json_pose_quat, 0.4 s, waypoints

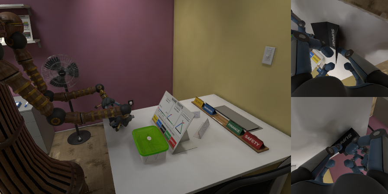R 684 -73 51, -1 66 -75, -10 75 66, 15, tips 0 0 179, 35 0 132, 0 34 132, -34 0 132. L 660 59 49, 28 -54 -80, -79 35 -51, 15, tips 0 1 179, 35 0 132, 0 -35 132, -34 0 132. Base. Camera 469 -1244 814, 32 85 -42, 93 -37 -5
{"right": {"position": [0.684, -0.073, 0.051], "rotation": [0.011, -0.049, 0.935, 0.351], "gripper": 0.015, "thumb": [0.000, 0.000, 0.179], "index": [0.035, 0.000, 0.132], "middle": [0.000, 0.034, 0.132], "ring": [-0.034, 0.000, 0.132]}, "left": {"position": [0.660, 0.059, 0.049], "rotation": [0.016, 0.475, -0.820, 0.318], "gripper": 0.015, "thumb": [0.000, 0.001, 0.179], "index": [0.035, 0.000, 0.132], "middle": [0.000, -0.035, 0.132], "ring": [-0.034, 0.000, 0.132]}, "base": [0.000, 0.000, 0.000]}

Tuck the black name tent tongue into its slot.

{"right": {"position": [0.678, -0.043, 0.053], "rotation": [0.009, -0.049, 0.936, 0.349], "thumb": [0.000, -0.001, 0.180]}, "left": {"position": [0.663, 0.035, 0.055], "rotation": [0.015, 0.474, -0.821, 0.319], "thumb": [0.000, 0.000, 0.179], "index": [0.034, 0.000, 0.133], "ring": [-0.034, 0.000, 0.133]}}
